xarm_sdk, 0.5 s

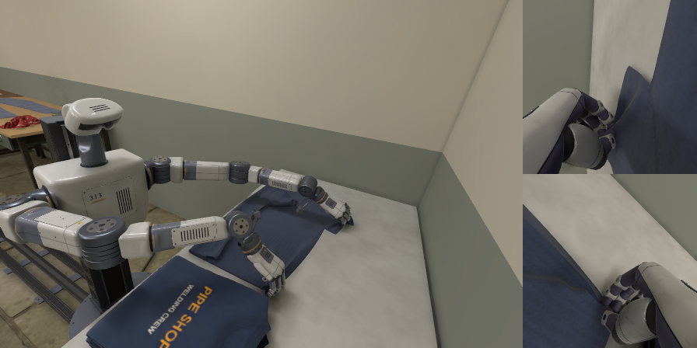R 691 164 15, 1 1 -100, 97 24 1, 0, tips 18 47 119, 22 61 125, 5 61 124, -13 58 122, -28 60 110. L 746 647 16, 24 63 -74, -96 27 -8, 0, tips 16 -52 117, 21 -64 125, 4 -55 122, -13 -59 122, -28 -61 109. Base. Camera 927 -287 615, -50 75 -42, 81 59 8
right.set_servo_cartesian([690.5, 164.0, 14.9, 179.5, -0.2, 103.8])
right.set_gripper_position(0)
right.move_thumb(17.9, 46.9, 118.8)
right.move_index(21.8, 61.2, 124.8)
right.move_middle(4.5, 60.9, 124.0)
right.move_ring(-12.7, 58.1, 121.9)
right.move_little(-27.6, 60.2, 109.5)
left.set_servo_cartesian([746.0, 647.1, 15.7, -173.5, 42.2, -101.5])
left.set_gripper_position(0)
left.move_thumb(16.2, -51.6, 116.7)
left.move_index(21.1, -63.8, 124.9)
left.move_middle(4.0, -55.2, 121.6)
left.move_ring(-12.6, -59.1, 121.7)
left.move_little(-27.7, -60.7, 109.3)
base.move(0.0, 0.0, 0.0)

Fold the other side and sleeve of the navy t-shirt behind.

right.set_servo_cartesian([685.0, 163.1, 9.9, 180.1, 0.0, 103.8])
right.move_thumb(19.9, 70.8, 105.4)
right.move_index(19.9, 38.1, 115.9)
right.move_middle(4.6, 49.6, 120.2)
right.move_ring(-12.7, 54.7, 121.9)
right.move_little(-27.7, 57.4, 109.5)
left.set_servo_cartesian([740.2, 651.1, 6.8, -174.7, 42.0, -102.2])
left.move_thumb(19.6, -72.7, 105.0)
left.move_index(20.0, -37.2, 115.1)
left.move_middle(4.8, -48.2, 120.4)
left.move_ring(-12.6, -53.9, 121.7)
left.move_little(-27.7, -56.1, 109.3)
base.move(-0.1, 0.0, 0.0)
